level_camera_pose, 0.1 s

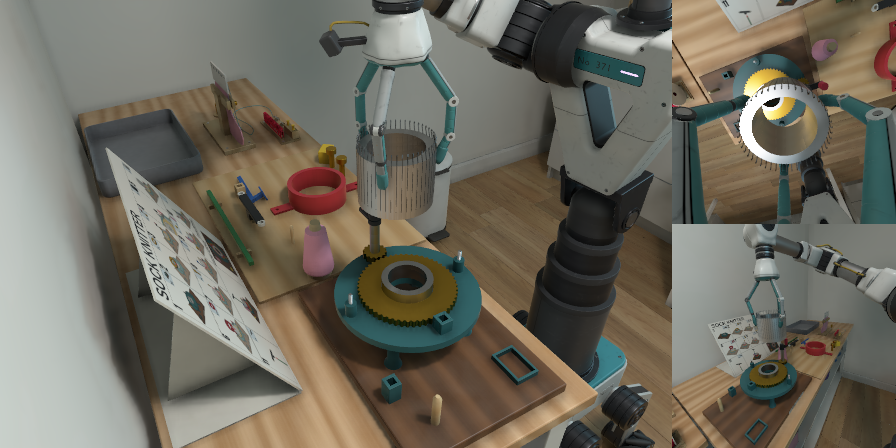R 66 353 636, 1 100 1, 38 -1 92, 103, tips 0 -57 199, 50 29 200, -51 29 200. Base. Camera 648, -3 58 81, 100 5 0
R517588409501600501538499592103t500500500i500500500m500500500 B500500500

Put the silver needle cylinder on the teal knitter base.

R521598400501600500539500592088t500529497i463477493m537478494
